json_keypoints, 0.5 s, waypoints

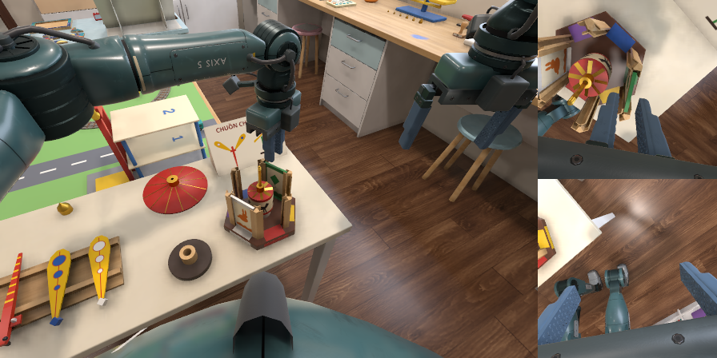R 419 -278 1013, 0 1 -100, 0 -100 -1, 110. L 520 -18 905, 0 0 -100, 80 -60 0, 20. Base. Camera 109 -1 1260, 68 -1 -73, -2 -100 0
{"right": {"points": [418.8, -279.0, 1133.3, 419.3, -213.0, 1013.8, 419.2, -343.0, 1012.7]}, "left": {"points": [520.4, -18.3, 1025.4, 536.4, -29.9, 905.3, 504.4, -6.1, 905.4]}, "base": [0.0, 0.0, 0.000]}

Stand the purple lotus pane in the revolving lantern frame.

{"right": {"points": [418.6, -278.8, 1133.4, 419.2, -212.9, 1013.9, 419.1, -342.8, 1012.8]}, "left": {"points": [475.6, 95.5, 1062.1, 489.8, 82.2, 942.0, 460.2, 109.0, 942.2]}, "base": [-0.3, 0.2, 0.000]}
